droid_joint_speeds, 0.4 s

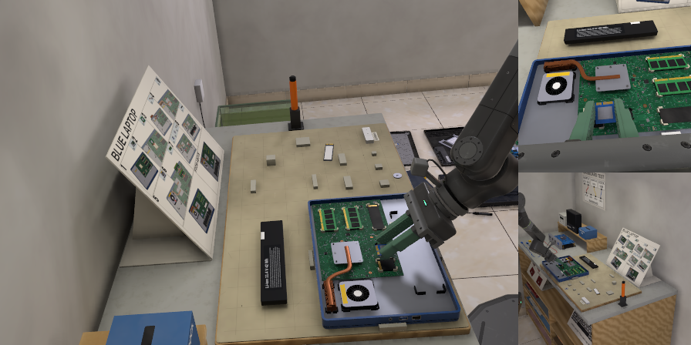R joints -61 39 98 91 -26 114, 397 419 68, 67 33 -67, 44 -90 0, 26. Torso joints 474. Base. Camera 226 1138 724, 42 -72 -55, -89 -44 -10

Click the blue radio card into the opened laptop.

[-0.08, 0.05, -0.05, 0.00, -0.04, 0.05, 0.99, 0.000, 0.000, 0.000, 0.000]
